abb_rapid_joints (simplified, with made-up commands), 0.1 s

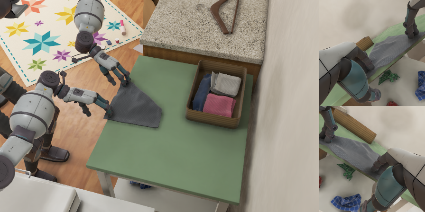R joints 84 44 -97 140 -9 -96 95, 527 -57 2, 36 1 -93, 93 0 36, 96, tips 21 0 153, 30 116 155, 6 116 155. L joints 90 66 -103 139 -16 -59 92, 557 143 4, 42 -13 -90, -85 28 -44, 58, tips 21 -19 153, 30 -97 155, 6 -97 155. Torso joints 409. Camera 1004 -855 1079, -16 63 -76, 97 23 -1
T_ROB_R: MoveAbsJ [83.8,44.4,-97.2,140.4,-8.6,-96.2,94.6], v10, fine, tool0;
T_ROB_R: g_MoveTo 96.0;
T_ROB_R: Set_thumb [21.4,-0.1,153.3];
T_ROB_R: Set_index [30.2,116.4,154.7];
T_ROB_R: Set_middle [5.6,116.2,155.0];
T_ROB_L: MoveAbsJ [90.3,65.8,-103.2,139.0,-16.5,-58.6,92.0], v10, fine, tool0;
T_ROB_L: g_MoveTo 58.1;
T_ROB_L: Set_thumb [21.1,-18.8,153.4];
T_ROB_L: Set_index [30.4,-97.3,154.9];
T_ROB_L: Set_middle [6.0,-97.3,154.5];
Set_torso [408.7];

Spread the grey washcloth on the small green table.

T_ROB_R: MoveAbsJ [88.7,43.8,-101.8,140.4,-6.2,-96.6,98.2], v200, fine, tool0;
T_ROB_R: g_MoveTo 94.9;
T_ROB_R: Set_thumb [21.4,0.1,153.2];
T_ROB_R: Set_index [30.3,116.3,154.7];
T_ROB_R: Set_middle [6.6,114.2,154.0];
T_ROB_L: MoveAbsJ [90.4,65.8,-103.3,138.9,-16.0,-58.5,91.9], v20, fine, tool0;
T_ROB_L: g_MoveTo 56.9;
T_ROB_L: Set_thumb [21.8,-18.8,153.4];
T_ROB_L: Set_index [30.4,-96.9,155.6];
T_ROB_L: Set_middle [6.1,-95.0,154.3];
